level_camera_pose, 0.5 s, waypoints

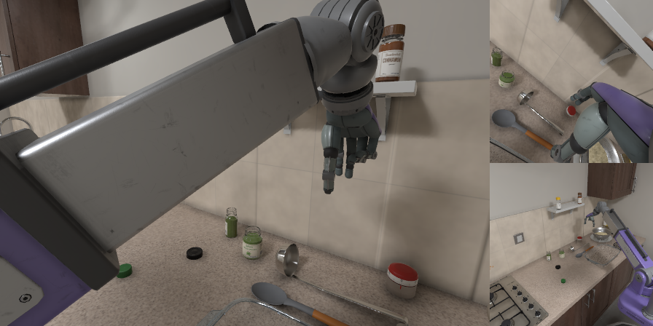R 161 114 405, 0 100 0, 56 0 83, 89, tips 15 -5 122, 24 99 121, 6 100 123, -9 32 78, -18 32 71. Camera 436, 0 22 98, 100 -1 0
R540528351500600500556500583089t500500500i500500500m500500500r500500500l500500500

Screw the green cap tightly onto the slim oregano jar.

R503544365500600500534500594067t500511500i500488502m500487500r500500499
